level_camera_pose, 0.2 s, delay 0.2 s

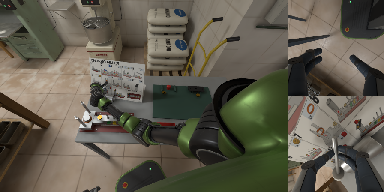R -314 712 579, 0 77 64, 59 52 -62, 6, tips 0 -11 144, 12 12 146, -12 11 147. L -241 840 -79, -11 96 25, 38 27 -88, 70, tips 0 44 145, 12 -43 147, -12 -43 147. Base. Head -28 54. Camera 1632, 0 81 58, 100 0 0
R421678395500577564559552438006t500500500i500500500m500500500 L440710230489596525538527412070t500500500i500500500m500500500 B500500500 E500500

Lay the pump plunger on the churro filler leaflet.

R423669391500577564559552438000t500515492i500487495m500486495
